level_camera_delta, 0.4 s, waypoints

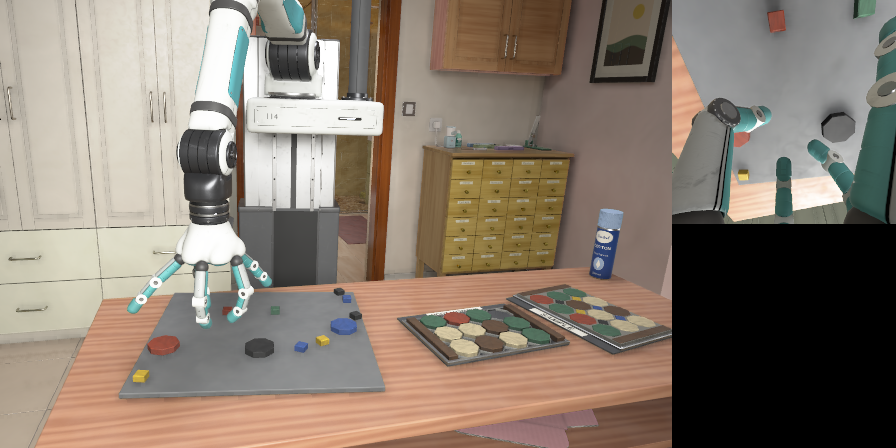R -187 344 733, 0 100 0, 55 0 -84, 54, tips 0 -35 147, 112 -36 129, 21 28 147, -21 28 147, -112 -37 129. Base. Camera 412, 1 26 97, 100 -4 0

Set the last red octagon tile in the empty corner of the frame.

R424509479500495500499t500500500i500500500m500500500r500500500l500501500 B500500500
